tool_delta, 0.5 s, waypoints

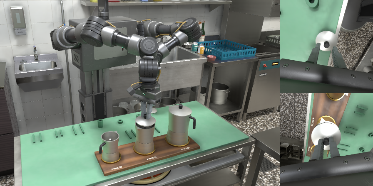R 40 522 924, -1 100 0, -79 0 61, 17. L 83 654 1303, 1 100 0, -36 0 93, 34. Base. Camera 727, 1 41 91, 100 -3 0

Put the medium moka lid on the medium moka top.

R501500516500500500491 L500500525500500500500 B500500500
